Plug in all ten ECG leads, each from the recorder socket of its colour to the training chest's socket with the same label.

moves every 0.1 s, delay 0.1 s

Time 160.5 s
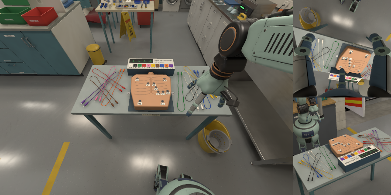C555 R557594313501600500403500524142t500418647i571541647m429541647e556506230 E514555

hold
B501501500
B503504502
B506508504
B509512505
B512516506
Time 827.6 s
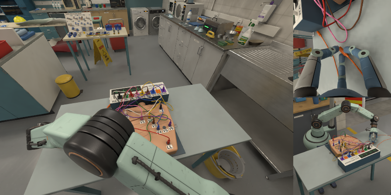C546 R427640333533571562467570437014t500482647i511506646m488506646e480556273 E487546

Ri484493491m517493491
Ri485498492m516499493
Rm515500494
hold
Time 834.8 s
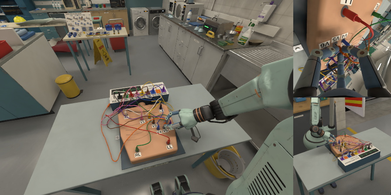C546 R527622323426566513435424511010t500482646i511501645m490501645e554512266 E487546

R500503500
R500504499
R500505499
R501505500
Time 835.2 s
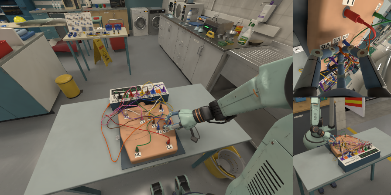C546 R527624323425565513435424511010t500482646i511502645m490501645e554513268 E487546

R501505500
R500504500
hold
hold
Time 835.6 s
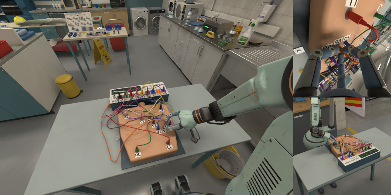C546 R527625323425565513435424510010t500482646i511503646m490502646e554513269 E487546

hold
hold
R499502500499500499500t500498500i507508501m492509501
R499502500499500498500i508509501m490510501
R499500500499500495500i509509501m490510501
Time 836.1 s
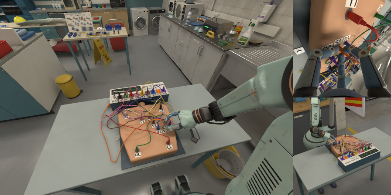C546 R527625323426566512435425511015t500481647i513506646m488506646e554513269 E487546

R499498500498500490500i504504501m492507501
R498497500498500486500i500499500
R497497500497500485500i498498500m497501500
R498496501497500484500m499499500
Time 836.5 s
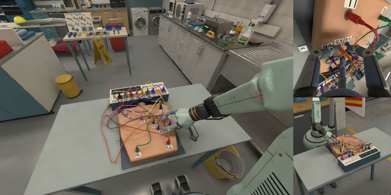C546 R527625323438577510424437513029t500481646i519511647m479515647e552511262 E487546

R498496501497499483500m501498500
R498496500497499484500m502498500
R498497500497500484500m502498500
R498497500497500483500m503497500
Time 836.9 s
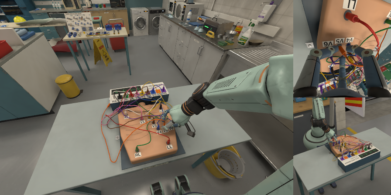C546 R527623323458591506410458514026t500480646i517510647m480513646e550509254 E487546

R497497501497500484500
R497497501497500484500
R498498500497500484500
R498497500497500485500
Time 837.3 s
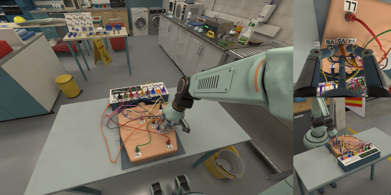C546 R526622323482598502403482515024t500480646i517510647m482510646e551509253 E487546

R499498500498501488500
R499499500499501492500
R499499501499500495500
hold
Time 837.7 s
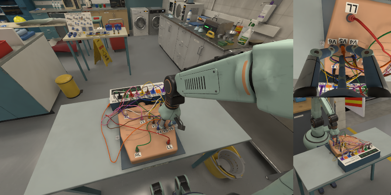C546 R526621323498600500401498517024t500480646i517510647m483510646e551509255 E487546

hold
R500500500500500500500
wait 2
R497499501500500499500t500505500i496497500m504498500
R495499503
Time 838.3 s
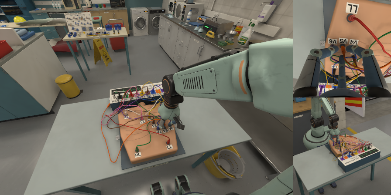C546 R526621323499600500401499516024t500480646i517510647m483510646e550510256 E487546

R496499503t500505500i496497500m504498500
Rt500505500i495497500m504498500
Rt500505500m504498500
Rt500505500i495498500m504498500
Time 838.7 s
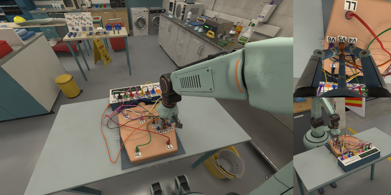C546 R525621324500600500401500516012t500487647i513507647m487507646e550510257 E487546

R501501499t500499500i499500500m504498500
R502501499m504498500
R503501499m504497500
R503501499t500504499i496497498m503498498
